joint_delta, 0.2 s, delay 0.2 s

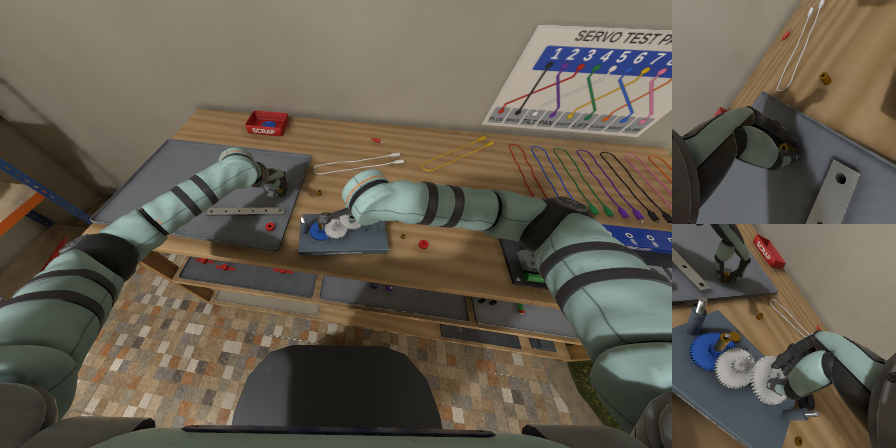R joints 69 36 -65 114 70 -111 118, 474 -32 99, 0 0 -100, 100 6 0, 11, tips 13 25 104, 20 48 106, 5 50 105. L joints 54 43 -46 80 66 -64 37, 615 183 22, 0 0 -100, -92 38 0, 5, tips 13 -31 105, 20 -47 106, 5 -51 106. Torso joints 236. Base. Head 1 48. Camera 138 2 549, 56 1 -83, 1 -100 0

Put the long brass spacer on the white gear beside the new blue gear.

R500498499500502496504489t501512496i499495498m500496498 L499501500503500499502495t500490497i499504499m500506498 B500500500
